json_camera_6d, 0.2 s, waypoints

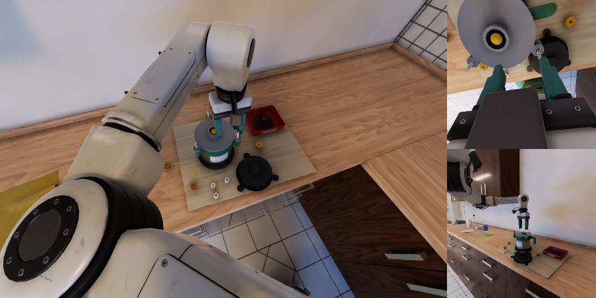R 16 -65 492, 0 52 86, 96 -24 15, 56. Base. Head -14 59. Camera 600, 0 -52 -86
{"arm": {"position": [0.016, -0.065, 0.492], "rotation": [-0.286, -0.821, 0.493, 0.958, -0.244, 0.149], "gripper": 0.056}, "base": [0.000, 0.000, 0.000], "head": [-0.250, 1.026]}

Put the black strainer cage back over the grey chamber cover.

{"arm": {"position": [0.068, -0.024, 0.498], "rotation": [-0.285, -0.819, 0.498, 0.959, -0.245, 0.145], "gripper": 0.056}, "base": [-0.001, 0.000, 0.000], "head": [-0.248, 1.025]}
